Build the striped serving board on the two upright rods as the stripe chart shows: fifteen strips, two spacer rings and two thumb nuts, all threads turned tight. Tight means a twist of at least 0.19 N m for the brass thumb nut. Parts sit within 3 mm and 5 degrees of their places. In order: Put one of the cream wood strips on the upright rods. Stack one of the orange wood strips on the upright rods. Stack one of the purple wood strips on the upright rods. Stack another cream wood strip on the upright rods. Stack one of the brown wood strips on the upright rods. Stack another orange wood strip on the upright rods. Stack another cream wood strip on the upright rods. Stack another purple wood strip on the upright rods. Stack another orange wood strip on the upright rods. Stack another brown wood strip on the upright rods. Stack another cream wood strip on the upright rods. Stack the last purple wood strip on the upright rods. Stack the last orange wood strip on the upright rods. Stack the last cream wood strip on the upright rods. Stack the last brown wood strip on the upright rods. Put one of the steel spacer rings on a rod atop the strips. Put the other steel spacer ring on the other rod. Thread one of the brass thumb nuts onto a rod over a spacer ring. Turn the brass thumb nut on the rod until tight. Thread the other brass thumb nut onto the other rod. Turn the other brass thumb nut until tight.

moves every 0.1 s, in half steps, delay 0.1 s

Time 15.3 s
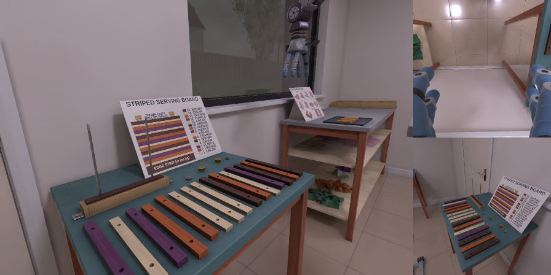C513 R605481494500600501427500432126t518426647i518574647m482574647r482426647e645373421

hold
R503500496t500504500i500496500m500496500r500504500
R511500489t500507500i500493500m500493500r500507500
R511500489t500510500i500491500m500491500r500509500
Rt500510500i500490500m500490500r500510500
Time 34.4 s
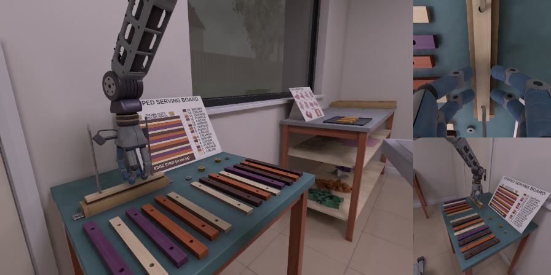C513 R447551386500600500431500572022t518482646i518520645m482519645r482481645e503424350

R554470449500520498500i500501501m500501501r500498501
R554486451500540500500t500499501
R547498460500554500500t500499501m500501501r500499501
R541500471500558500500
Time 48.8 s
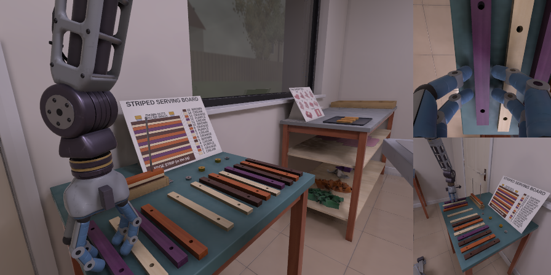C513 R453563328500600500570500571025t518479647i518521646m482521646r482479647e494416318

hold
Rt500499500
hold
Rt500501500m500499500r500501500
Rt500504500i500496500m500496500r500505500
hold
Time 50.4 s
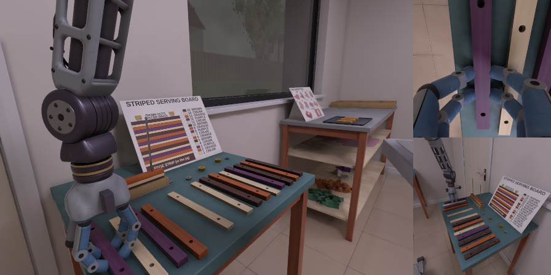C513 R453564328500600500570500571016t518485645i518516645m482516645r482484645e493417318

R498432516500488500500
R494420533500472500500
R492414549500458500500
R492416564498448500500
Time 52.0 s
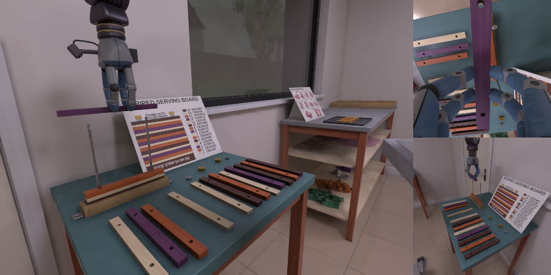C513 R447501379500600500440500580016t518485645i518516645m482516645r482484645e518394335

R496528543500480500500
R500530516
R500518502
hold
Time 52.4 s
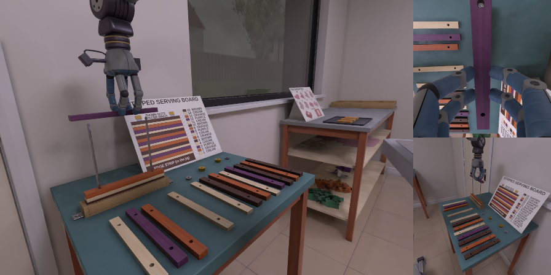C513 R446506387500600500431500572016t518485645i518516645m482516645r482484645e516399341

hold
R500500500
hold
R500502500
R500504500
R500508500
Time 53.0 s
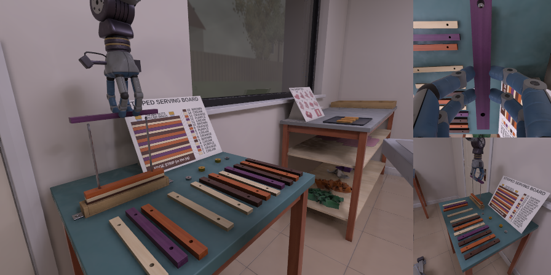C513 R446507387500600500431500572016t518485645i518516645m482516645r482484645e516400342

R500510500
R500512500
R502512500501500504500
R502510500501500506500
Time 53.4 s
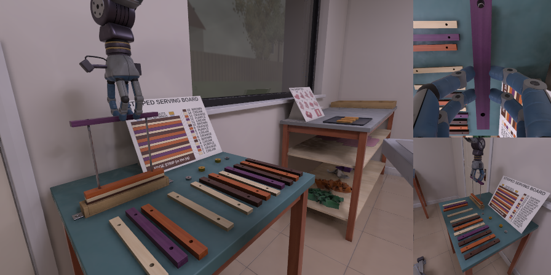C513 R446509387500600500431500572016t518485645i518516645m482516645r482484645e515401342

R502508500501500506500
R502512500499500504500
R502512500
R500512500
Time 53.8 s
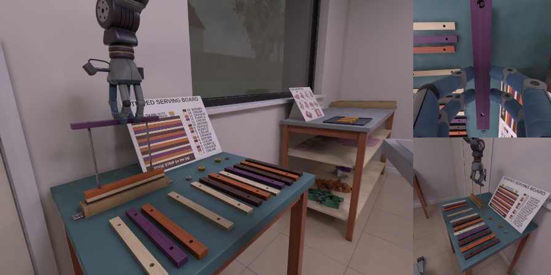C513 R447511387496600500431498572016t518485645i518516645m482516645r482484645e516400342

R500512500
R500510500
R500506500
hold
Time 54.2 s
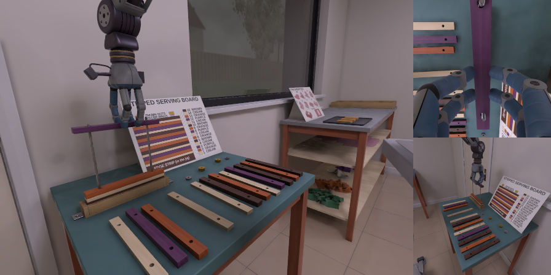C513 R446514387496600499431498572016t518485645i518516645m482516645r482484645e515401343

hold
R498522500501500496500
R498546500501500492500
R498564498
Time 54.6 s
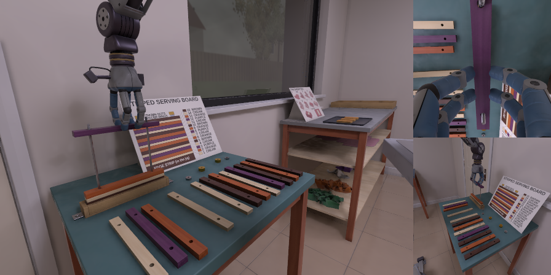C513 R446519387499600500431500572016t518485645i518516645m482516645r482484645e513404344

R500568500
R500572500
R500574500
R500572500
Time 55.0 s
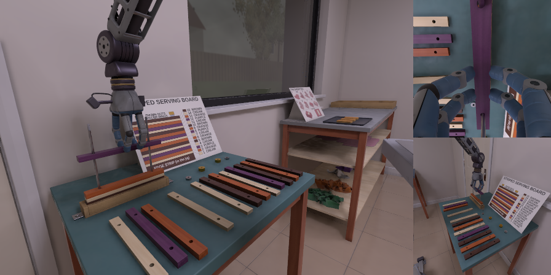C513 R446532387500600500431500572016t518485645i518516645m482516645r482484645e509410346

R500572500
R500566500
R500556500
R500538500
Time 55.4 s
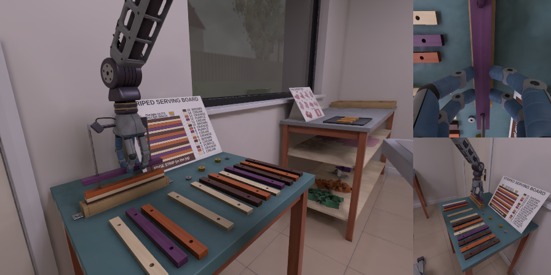C513 R446547387500600500431500572016t518485645i518516645m482516645r482484645e505419349

R500522500
R500510500
hold
hold
R500502500500500498500t500511496i500484494m500484494r500516494
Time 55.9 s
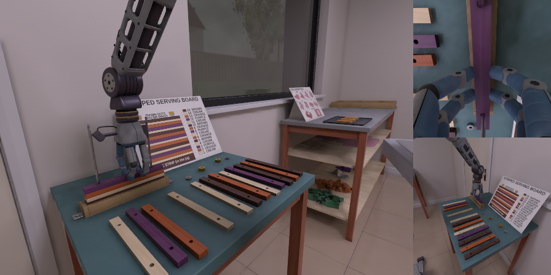C513 R446551387500600500431500572016t518485645i518516645m482516645r482484645e503423350

Rt500501500i500499500m500499500r500501500
Rt500499500i500501500m500501500r500499500
hold
Rt500500499
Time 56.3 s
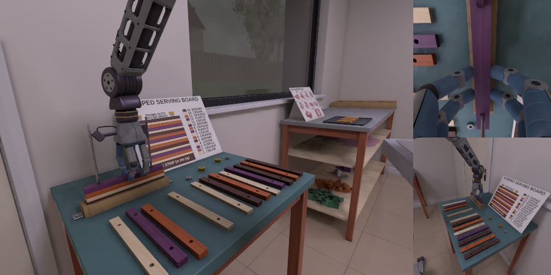C513 R446551387500600500431500572020t518483646i518518646m482518646r482482646e503423350

Rt500499500i500501500m500501500r500500499
R500490500
R502472500
R512456486
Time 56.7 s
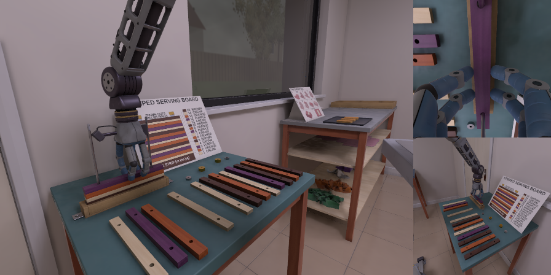C513 R446549387500600500431500572022t518482646i518519646m482519646r482482645e503423349

R534454463500502500500r500499501
R552464451500514500500t500499500m500501500r500498501
R563484454500532500500t500498500i500501500r500498501
R560502464500548500500t500498501i500501501m500501501r500498501
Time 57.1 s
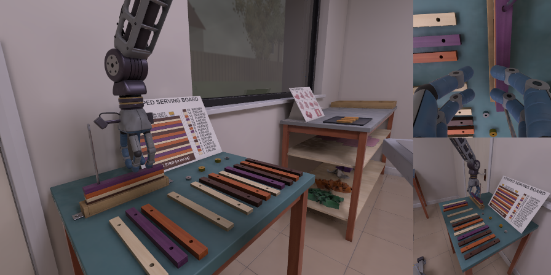C513 R454541379500600500436500577022t518481646i518519646m482519646r482481646e508411345

R553508475500556498500m500501501
R548510484500560498500
R545510486500560500500
R547510486500560500500
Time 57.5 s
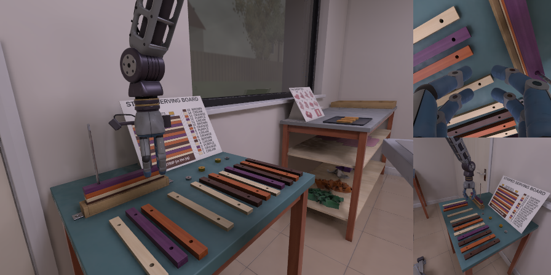C513 R466543374500600500478500598025t518479647i518521647m482521647r482479647e513404343

R547510486500560498500
R544510484500560498500
R544510484500560500500
R547510486500560500500
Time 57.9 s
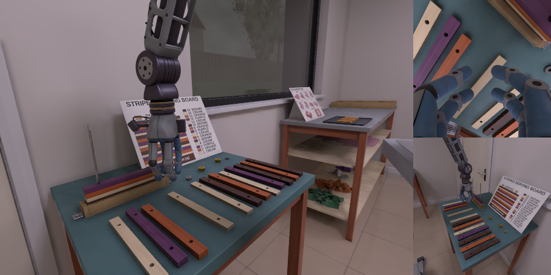C513 R475545371500600500517500599025t518479647i518521647m482521647r482479647e515402344

R547510486500560500500
R545512486500558500500
R543514486500556498500
R533522490500544498500
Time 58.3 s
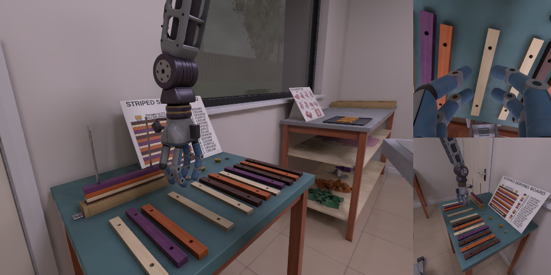C513 R486548368500600500562500579025t518479647i518520647m482521647r482479647e518400345

R517532494500524500500
R508530497500508500500
hold
hold
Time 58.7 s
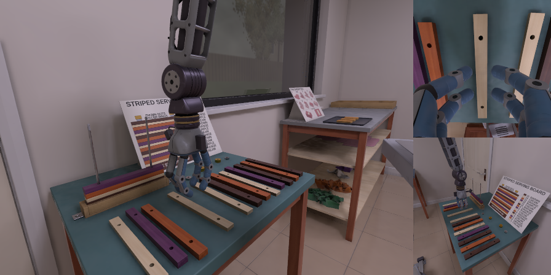C513 R488553367500600500570500572025t518479647i518520647m482521647r482479647e516403346

R498500500502500500500
hold
R500500500
hold
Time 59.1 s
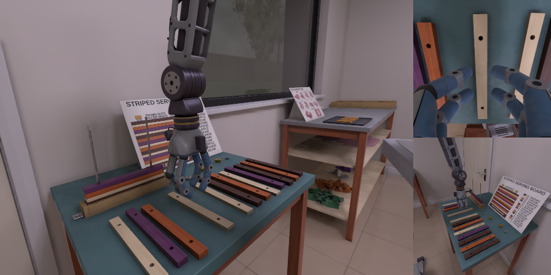C513 R488553367500600500570500571025t518479647i518520647m482521647r482479647e516403346

R505506495
R514520484
R523532475
R528538470
R525534475
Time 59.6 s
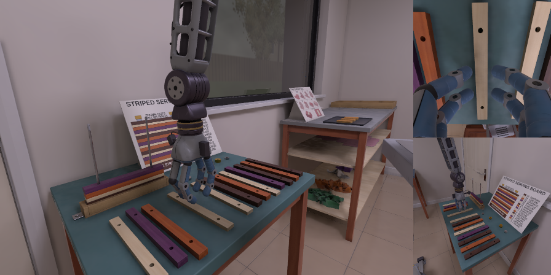C513 R492558363500600500570500572025t518479647i518520647m482521647r482479647e514406347

R514526484
R505520493
R502518498
R500512500
